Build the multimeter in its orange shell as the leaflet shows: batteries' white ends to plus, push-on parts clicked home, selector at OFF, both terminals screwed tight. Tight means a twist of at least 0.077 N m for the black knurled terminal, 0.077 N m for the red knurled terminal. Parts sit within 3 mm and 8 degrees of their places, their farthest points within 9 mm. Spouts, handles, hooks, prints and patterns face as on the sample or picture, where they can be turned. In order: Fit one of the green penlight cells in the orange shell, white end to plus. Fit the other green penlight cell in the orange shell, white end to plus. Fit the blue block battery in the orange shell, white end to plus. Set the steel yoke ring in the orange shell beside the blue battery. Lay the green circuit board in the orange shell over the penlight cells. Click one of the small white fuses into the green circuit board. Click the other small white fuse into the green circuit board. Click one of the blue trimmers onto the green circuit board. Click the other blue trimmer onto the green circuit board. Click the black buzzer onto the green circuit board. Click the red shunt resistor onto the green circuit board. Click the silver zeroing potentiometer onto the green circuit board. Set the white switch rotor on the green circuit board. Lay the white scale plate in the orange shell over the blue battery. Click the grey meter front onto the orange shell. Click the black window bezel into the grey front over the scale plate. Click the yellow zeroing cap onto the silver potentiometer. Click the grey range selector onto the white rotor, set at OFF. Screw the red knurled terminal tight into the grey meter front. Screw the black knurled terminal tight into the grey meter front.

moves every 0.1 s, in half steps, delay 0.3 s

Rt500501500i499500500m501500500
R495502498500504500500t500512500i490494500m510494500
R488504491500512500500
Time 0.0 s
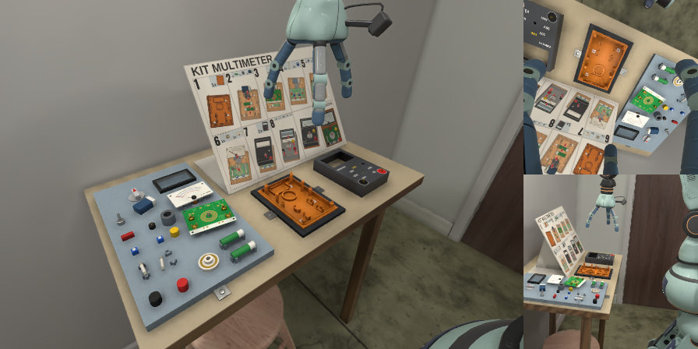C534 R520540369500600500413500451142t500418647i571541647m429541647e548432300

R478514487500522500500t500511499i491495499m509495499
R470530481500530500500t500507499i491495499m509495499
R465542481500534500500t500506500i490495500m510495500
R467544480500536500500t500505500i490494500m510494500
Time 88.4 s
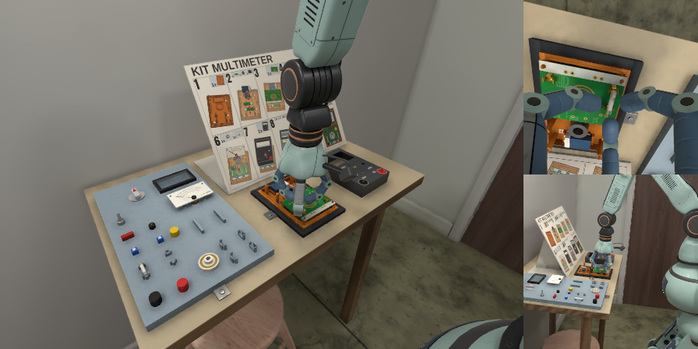C534 R518594364500600501404500471023t500480632i517510633m483509632e533452330

hold
hold
Rt500505500i495498500m504498500
hold
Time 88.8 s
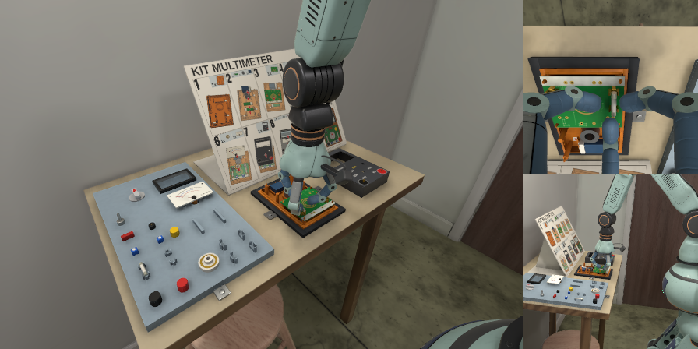C534 R519594364500600500401500488023t500480632i517510633m483509632e533452330

Rt500505500i495497500m504498500
Rt500504500i495497500m504498500
Rt500504500i496497500m504498500
Rt500504500i495497500m504498500
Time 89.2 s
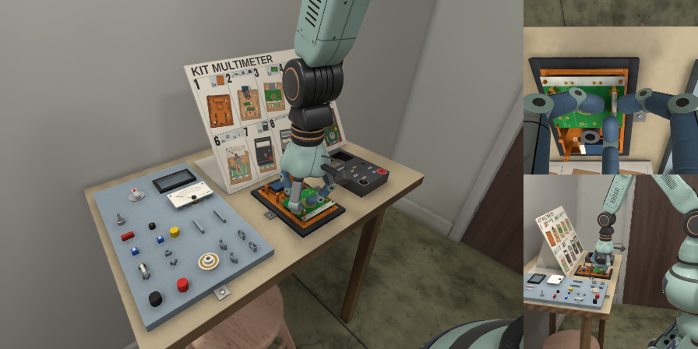C534 R519594364500600500401500488016t500485632i513508633m486508632e533452330

Rt500504500i495497499m504498500
Rt500504500i495497499m504498500
Rt500504500i496498500m504498500
Rt500505500m504497500
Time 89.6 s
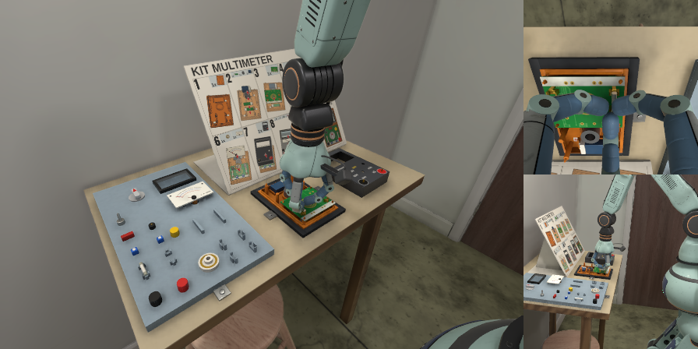C534 R519594364500600500401500488005t500489632i508505633m490506633e533452330

Rt500501500i498499499m502499499
Rt500503498i495497497m504498497
Rt500503497i495496496m505497496
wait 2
Rm504498497
hold
R499504498
R499510498
R500514500t500503498i495498496
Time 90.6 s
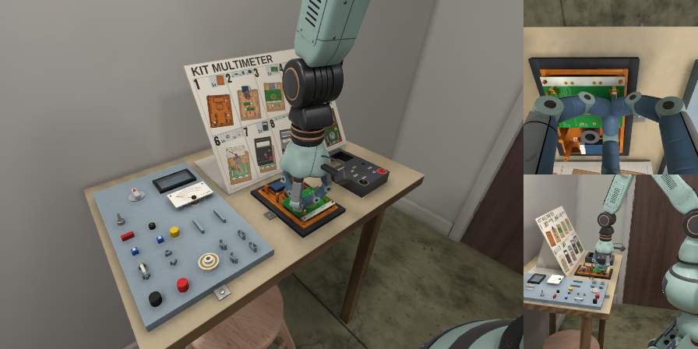C534 R519594364500600500401500488000t500492633i506503634m493504633e533452330

R501514502i496498497
R501516502
R500518500t500502499
R500520500
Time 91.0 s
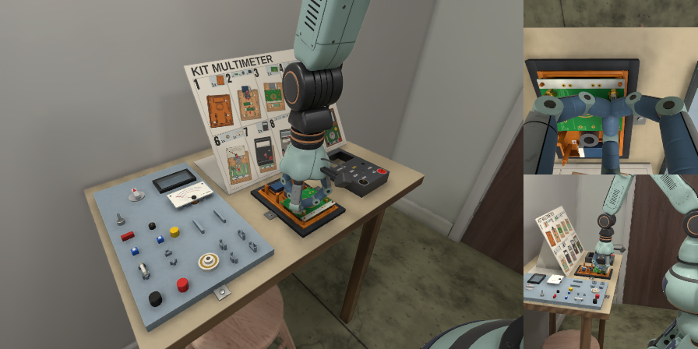C534 R519596363500600500401500488000t500493632i506503633m493504633e533453331

R500524500
Ri496498499
R500520500m503498500
R500510500t500501501i496499500
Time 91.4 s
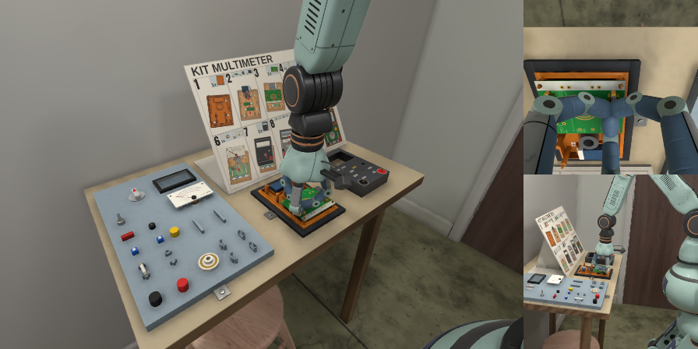C534 R519597364500600500401500488000t500493631i506503631m493504631e533454332

R500496500
R500484500
R500474500
R500478500
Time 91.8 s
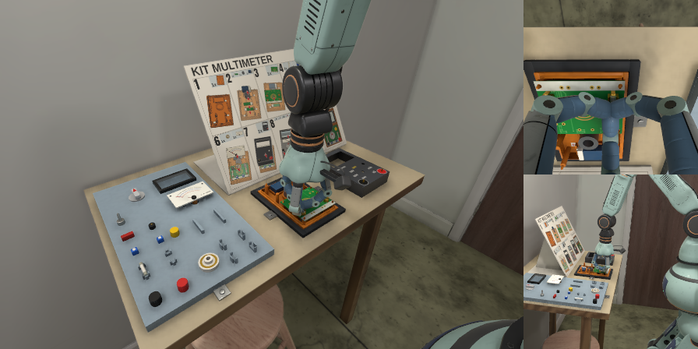C534 R519597364500600500401500488000t500493631i506503632m493503631e533454332

hold
hold
hold
R494494496500498500500t500501499i497499498m502499499
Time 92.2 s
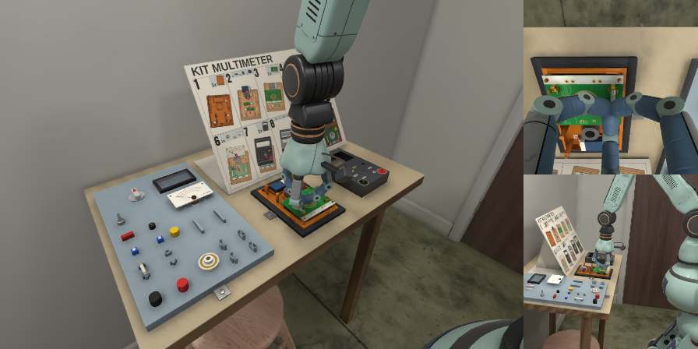C534 R519593363500600500401500488000t500492633i506504633m493503632e534451329

R482486492500494500500t500497499i502502498m499501499
R459488481500490500500t500493500i507505499m495503500
R438494469500488500500t500492500i508505500m494504500
R422500460500484500500i506504501
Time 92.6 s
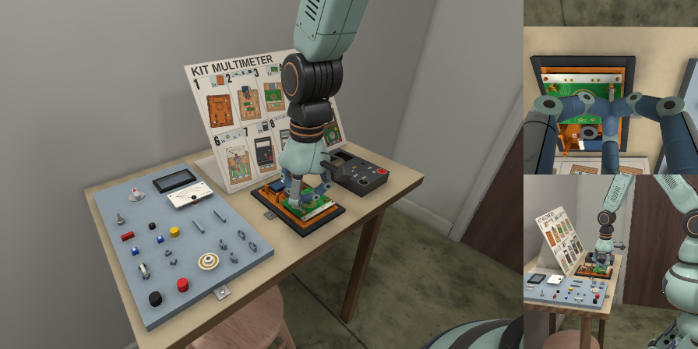C534 R518592363500600500401500487000t500492633i506504633m493503633e534451329

R412502455500482500500t500498500
R408506452500482500500i501500500
R410506451501480502500t500501500
R411506453501480502500i500499500
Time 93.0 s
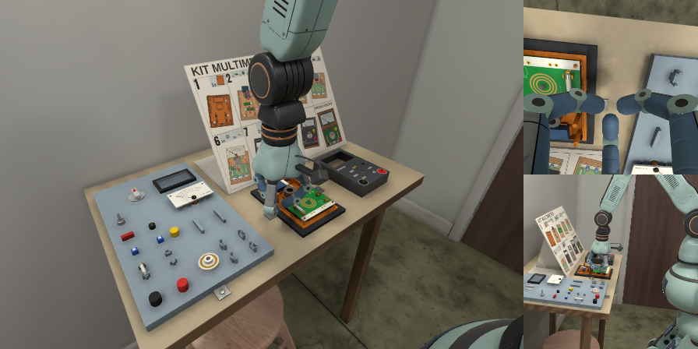C534 R504591356501600500403501477015t500484633i513509633m487507632e528450324

R412506455498482501500
R412506455498482501500t500501500i499499500
R409506454499482503500
R408506452501482502500
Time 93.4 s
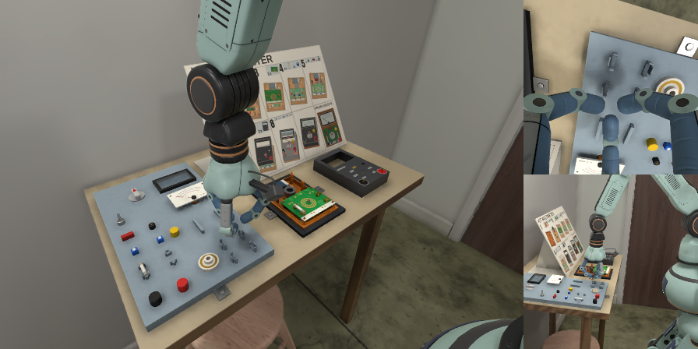C534 R484592346501600501407501463015t500484633i514508633m487508633e517452319

R414506454500482500500
R419506459498484501500
R428506464499484503500
R442510470501488502500
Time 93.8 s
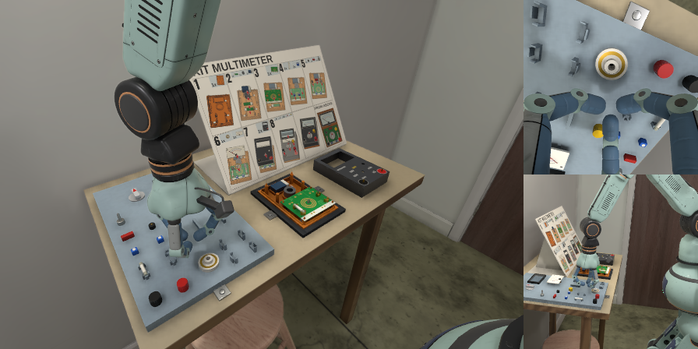C534 R465593336501600501413501451014t500485632i513508633m487508633e507456313

R458512477501492502500
R474514486498494501500
R487514494498496501500
R496508499
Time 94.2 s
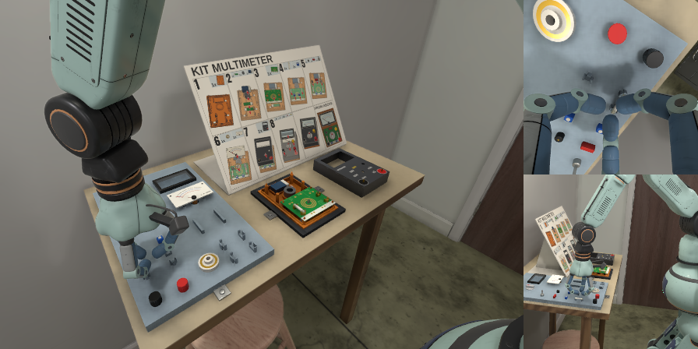C534 R450595328500600501419501442014t500485632i513508633m487508633e498461309

hold
hold
R500504500
R500508500
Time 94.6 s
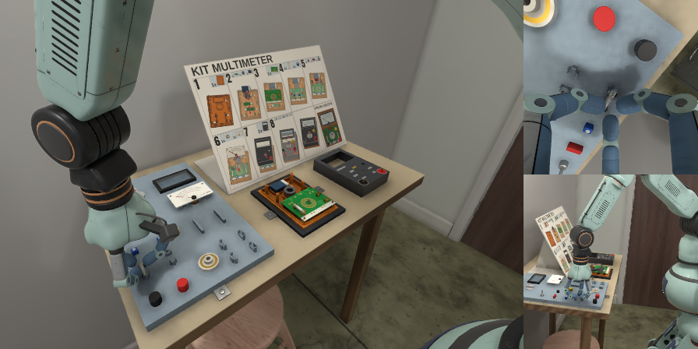C534 R447597327500600500420500440014t500485632i513508633m487508633e495464308

R500508500
R500508500
R500508500
R500506500
hold
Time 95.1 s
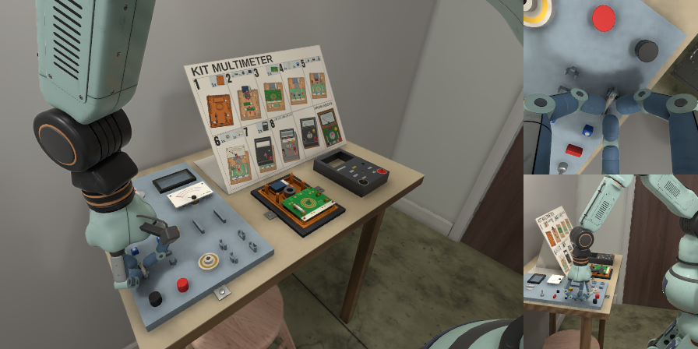C534 R447598327500600500420500440014t500485632i513508633m487508633e495465308

R500504500m500500501
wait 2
Rt500505500i496498501m504498501
hold
Rt500505500m504498501
Rt500500499i501500501m504498501
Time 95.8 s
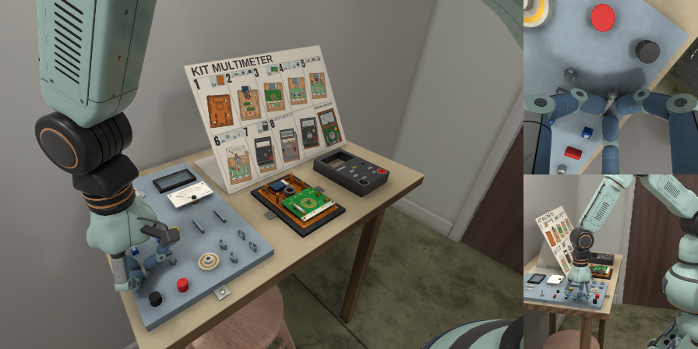C534 R447599327500600500420500440013t500485633i512507632m487507632e495466309

Rm504497500
Rm504497500
Rt500504498i498499499m500499499
Rt500506497i495497497m501498498
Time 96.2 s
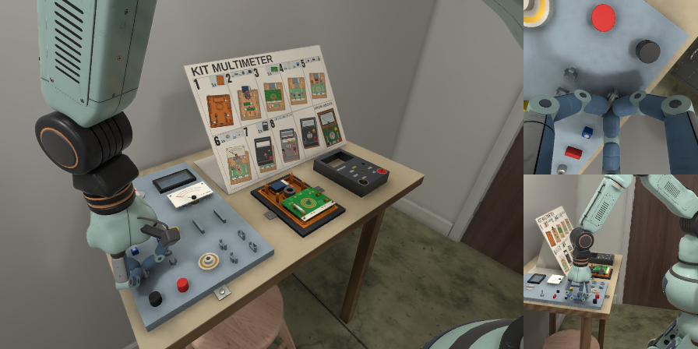C534 R447599327500600500420500440006t500488633i509506632m492505632e495466309

hold
Rm502497497
hold
hold
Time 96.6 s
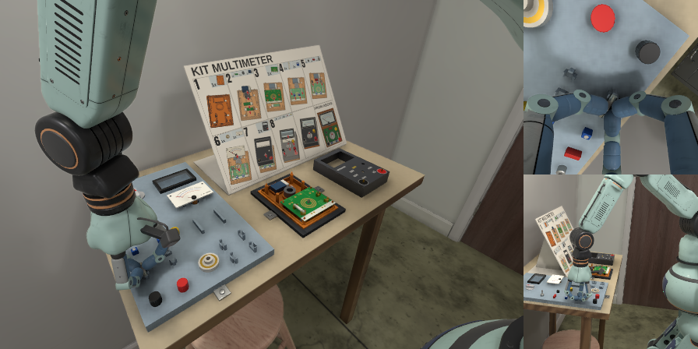C534 R447599327500600500420500440004t500488633i508506631m494506632e495466309

R503490501
R511480507
R535476521
R563480535500498500500
R582486545t500504498
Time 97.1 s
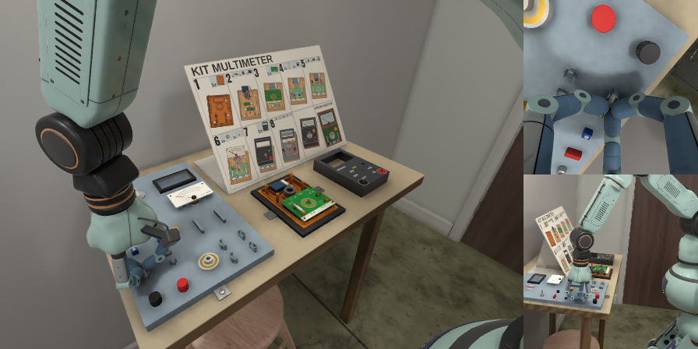C534 R448599327500600500420500440003t500488633i507505631m494506632e495465309

R590492549
R593496552
R592498550502500499500
R595496551
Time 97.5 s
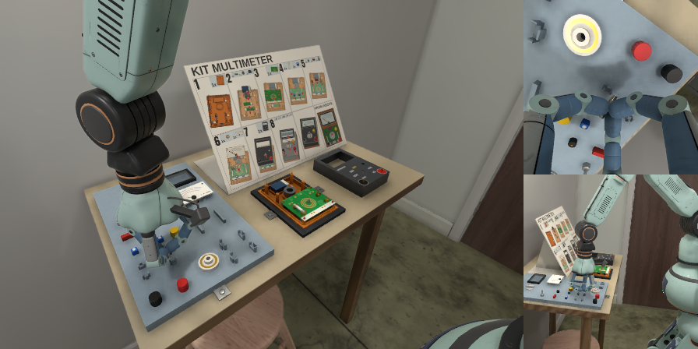C534 R459594334500600500420500439002t500489633i506503630m494506632e503459312

R593496552
R593496552
R591496552
R593496552
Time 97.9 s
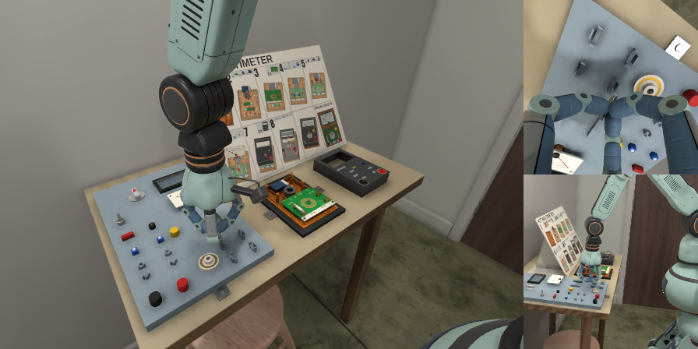C534 R480593345499600500420500439002t500489633i506503630m494506632e513455318

R592496550
R593496552
R593496552
R585496548
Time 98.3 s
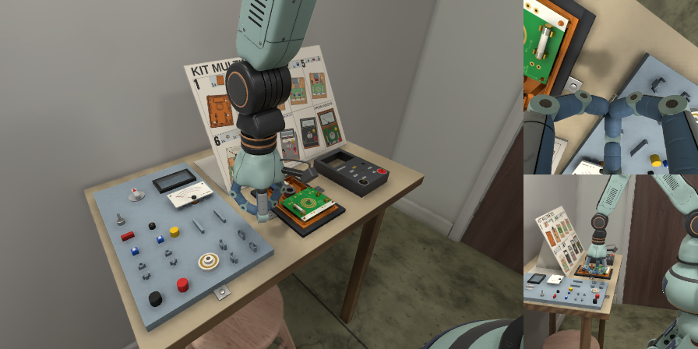C534 R500593356499600500420500439002t500489633i506503630m494506632e524452324

R578498544
R564502537
R550508527
R531512516
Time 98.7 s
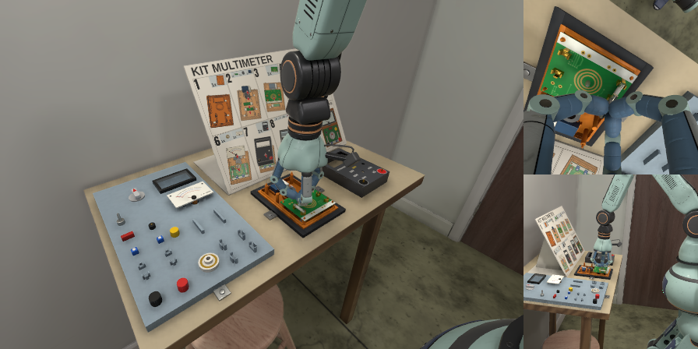C534 R520592367499600500420499439002t500489633i506503630m494506632e535451330

R513512508
R503508503
hold
R500500500
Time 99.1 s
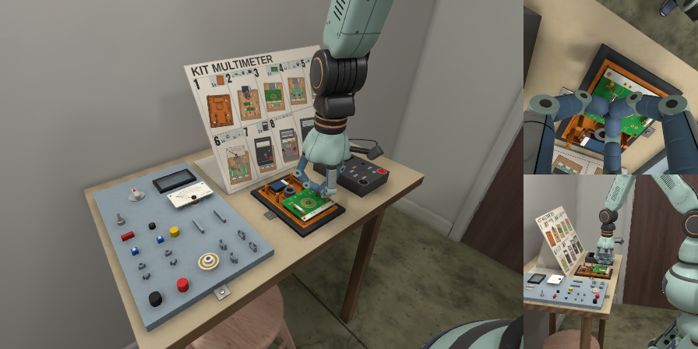C534 R531593373499600500420500439002t500489633i506503630m494506632e541453334

hold
hold
R498500501494498496500
R498500501488496491500
R501500502485496488500
